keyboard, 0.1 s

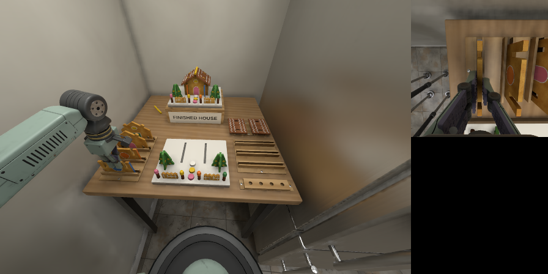R -335 423 312, -12 99 1, 5 -1 100, 8. Base. Head 0 43. Camera 503, 0 68 73, 100 0 0

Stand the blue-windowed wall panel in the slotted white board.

> r6
